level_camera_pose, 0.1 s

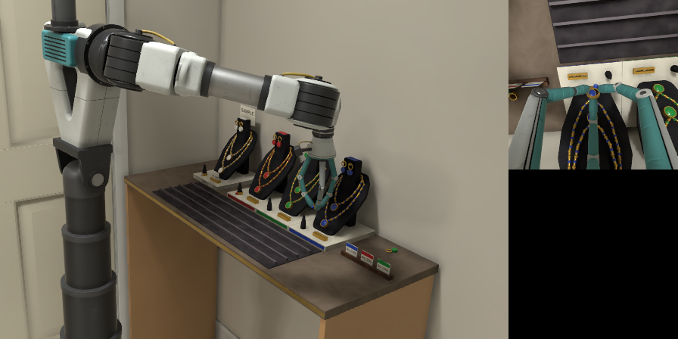R 206 623 1551, 0 100 0, -3 0 100, 17, tips 0 -14 199, 13 9 199, -14 8 199. Base. Camera 722, 1 32 95, 100 -4 0
R552656638500600500497500600017t500500500i500500500m500500500 B500500500

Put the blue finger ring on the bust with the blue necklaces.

R544658643500600500472499596003t500506498i491494497m509495497
